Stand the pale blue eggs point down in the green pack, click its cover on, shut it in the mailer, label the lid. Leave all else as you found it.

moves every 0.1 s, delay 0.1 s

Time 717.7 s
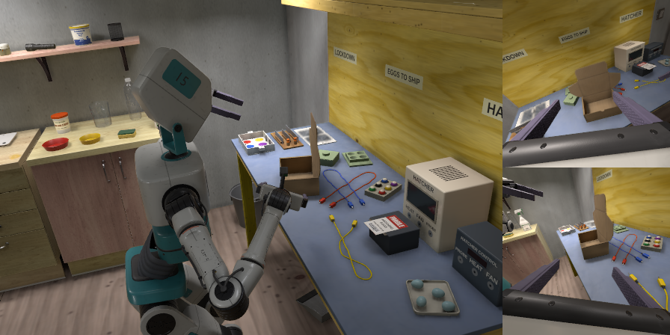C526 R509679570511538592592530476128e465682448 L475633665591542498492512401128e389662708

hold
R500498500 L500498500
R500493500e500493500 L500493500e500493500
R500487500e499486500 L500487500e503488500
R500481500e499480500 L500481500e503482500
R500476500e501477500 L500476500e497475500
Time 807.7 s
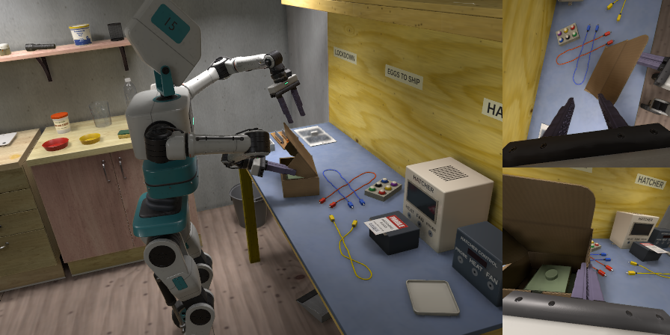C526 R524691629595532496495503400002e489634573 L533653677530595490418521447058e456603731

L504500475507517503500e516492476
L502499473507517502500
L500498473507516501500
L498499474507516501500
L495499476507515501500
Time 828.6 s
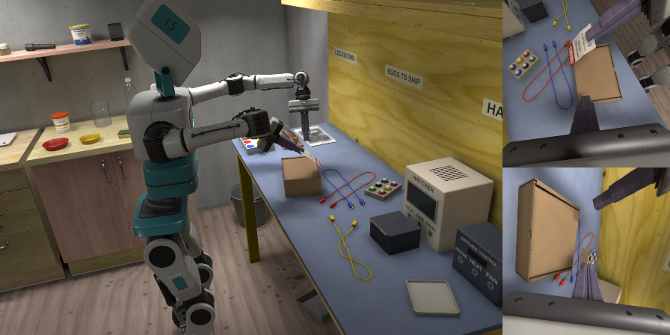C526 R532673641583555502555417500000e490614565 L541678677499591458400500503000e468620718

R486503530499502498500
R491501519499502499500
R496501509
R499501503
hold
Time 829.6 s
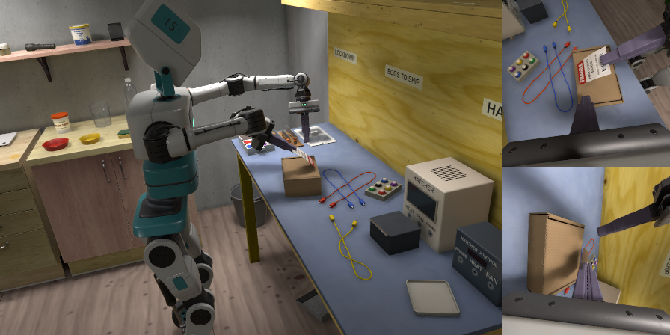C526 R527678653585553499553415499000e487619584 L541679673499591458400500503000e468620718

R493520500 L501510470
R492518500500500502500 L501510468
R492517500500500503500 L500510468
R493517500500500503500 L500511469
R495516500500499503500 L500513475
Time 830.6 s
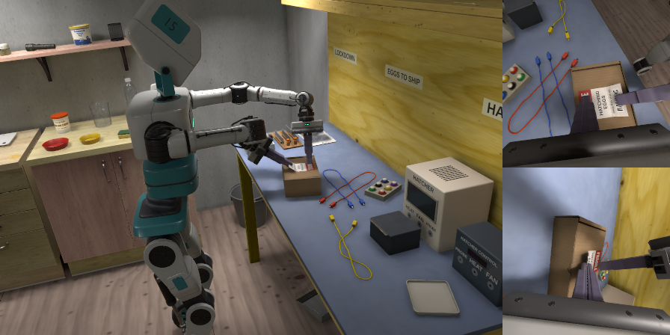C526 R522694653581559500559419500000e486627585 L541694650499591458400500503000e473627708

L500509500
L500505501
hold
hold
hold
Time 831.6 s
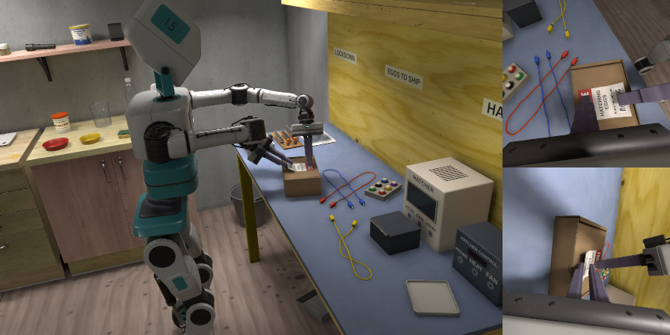C526 R521694653581559500559419500013e486627585 L541696650499591458400500503000e473629708

R489490496 L499504500
R488486489 L497498500
R488483482500500500540 L493492500
R490484472500501500540e504469485 L484489500
R493486464500501499540e504465480 L476494500
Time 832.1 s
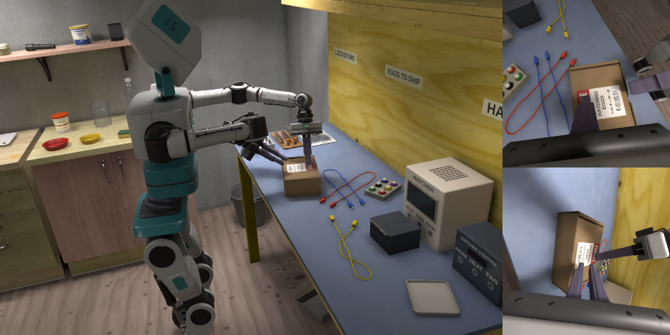C526 R514686647580559501559420500014e488623582 L539694650499591458400500503000e472628710

R497488459499500500537e505478470 L479505501
R499490459e505486465 L488513500
R500492466500501500500e503488471 L496512499
R500495477e501494482 L499507500
R500497489 L499504500
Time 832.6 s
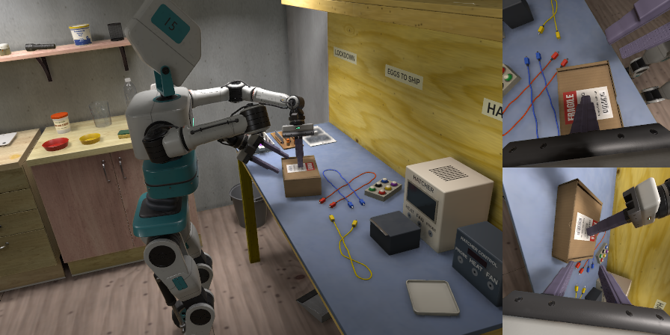C526 R512680627581559501559419499060e489611567 L531696650499591458400500503000e468628718

L498502500
L493495500
L486488500
R500500500 L481491500
L477502500e488497517
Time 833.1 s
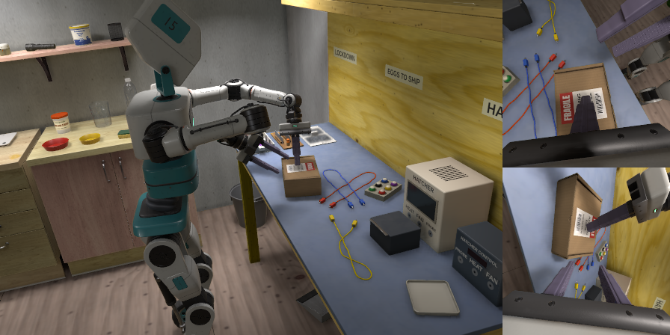C526 R512680625581559500559419499060e489610564 L526693650499591458400500503000e466626722

L485510500e493500510
L495512500
L499509500
hold
R500501500 L500505500
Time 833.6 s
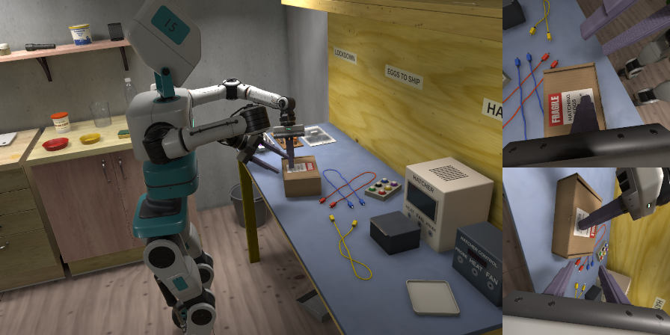C526 R512680625581559500559419500060e489611564 L522696650499591458400500503000e464627725

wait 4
R501500500
hold
hold
L499500500
L499493501500500500540
R501500500 L498481505500500500540
L496472513500500500540
L493469525500500500540
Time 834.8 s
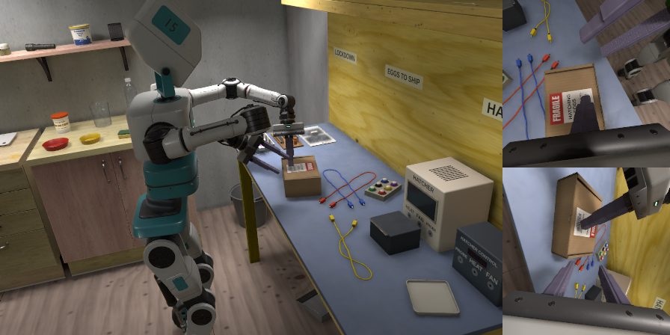C526 R512680625581559500559419500060e489611564 L521693651499591458400500503000e463625726

L489470535500500500540
L488471540500500500540
L488473540500500501522
L490480531
L494487520
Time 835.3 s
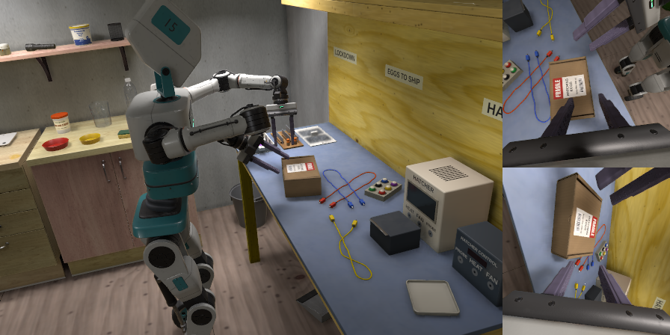C526 R512680625581559500559419500060e489611564 L516676670499591458400500502060e453619738

L497494509
L499499503
hold
hold
hold
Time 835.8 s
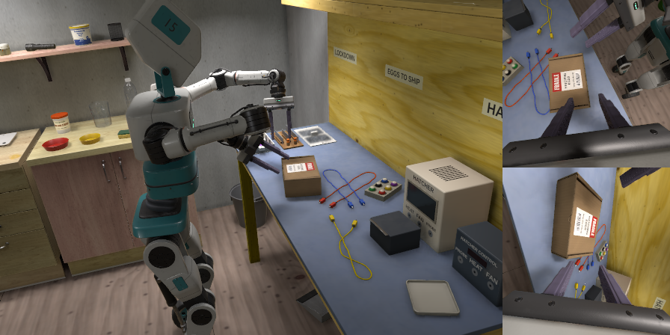C526 R512680625581559500559419499060e489611564 L514673675499591458400500502060e450618740

hold
hold
hold
hold
hold
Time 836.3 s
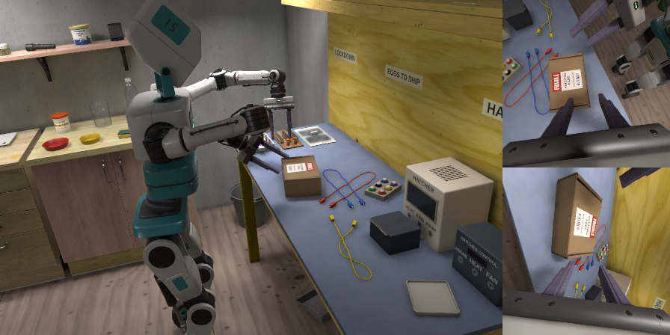C526 R512680625581559500559419500060e489611564 L514673675499591458400500502060e450618740

done
